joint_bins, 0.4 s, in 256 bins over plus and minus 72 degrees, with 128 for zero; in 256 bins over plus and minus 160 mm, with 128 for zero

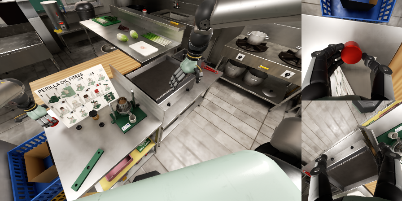R joints -41 138 42 107 -69 29 56, 514 -300 332, 0 0 -100, 0 100 0, 126, tips 0 -75 145, 23 74 147, 0 74 147, -23 74 147. L joints 86 38 -126 34 -62 28 -54, 629 543 85, 2 3 -100, 86 51 3, 51, tips 0 34 145, 23 -27 146, 0 -35 147, -23 -27 146. Torso joints 856. Base. Camera 131 -17 727, 61 -15 -78, -24 -97 0

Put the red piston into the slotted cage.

128 128 128 128 128 128 128 255 128 128 128 128 128 128 128 128 128 128 128 128 149 135 131 147 110 121 126 74 128 128 128 128 128 128 128 128 128 128 128 128 128 128 128 128
